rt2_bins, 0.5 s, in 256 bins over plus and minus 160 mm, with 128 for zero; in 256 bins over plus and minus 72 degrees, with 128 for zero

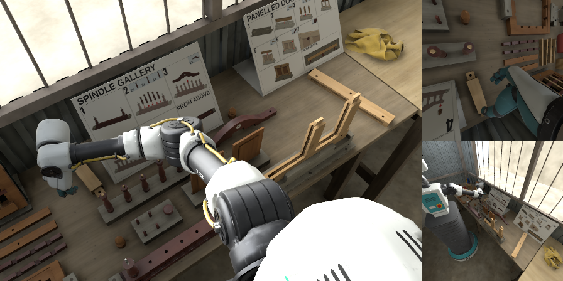R 346 -629 106, -16 -55 -82, 50 67 -55, 68, tips 15 5 124, 24 88 125, 7 88 126, -10 40 66, -21 39 59. Base. Camera 144 15 1051, -18 -55 -82, -95 32 0

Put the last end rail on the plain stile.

0 115 125 109 158 121 83 74 128 128 128 128 128 128 128 128 128 128 128 128 128 128 128 128 128 128
